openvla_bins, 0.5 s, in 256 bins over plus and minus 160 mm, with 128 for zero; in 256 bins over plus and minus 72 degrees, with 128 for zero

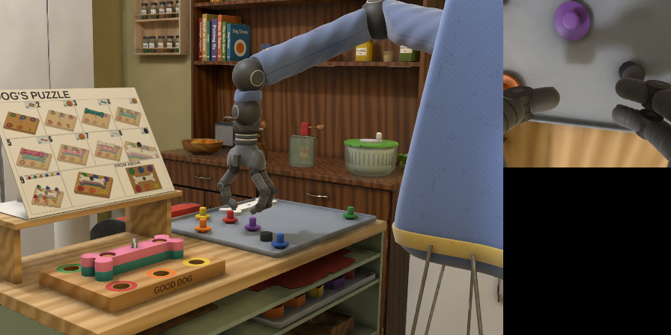R -17 112 1698, -2 99 15, 83 10 -55, 53, tips 0 -38 163, 15 36 164, -15 37 164. Base. Camera 1338, 1 -99 -15

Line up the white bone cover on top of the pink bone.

144 117 218 128 129 129 88 128 128 128 128 128 128 128 128 128 128 128 128
